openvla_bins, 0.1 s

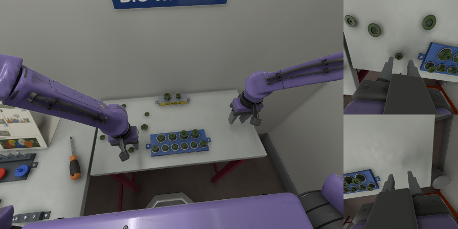R 272 22 636, 0 55 84, 99 -9 6, 38. L -168 129 617, 1 55 83, 99 -9 5, 40. Base. Head -6 57. Camera 636, 0 -55 -84

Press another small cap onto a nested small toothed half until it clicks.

128 128 128 128 128 128 103 128 128 128 128 128 128 109 128 128 128 128 128
